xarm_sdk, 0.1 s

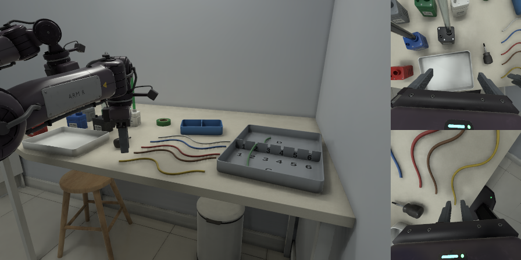R 406 -90 868, 0 0 -100, -72 -69 1, 22. L 431 151 972, 24 0 -97, 0 -100 0, 110. Camera -18 -581 1123, 81 49 -32, 52 -85 0
right.set_servo_cartesian([406.0, -90.4, 868.4, 179.7, -0.1, -46.1])
right.set_gripper_position(169)
left.set_servo_cartesian([431.0, 150.9, 972.4, 179.9, -13.7, -0.2])
left.set_gripper_position(850)

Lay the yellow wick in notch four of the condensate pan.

right.set_servo_cartesian([405.6, -87.7, 850.8, 179.7, -0.1, -46.2])
left.set_servo_cartesian([431.3, 150.9, 972.2, 180.0, -13.7, -0.1])
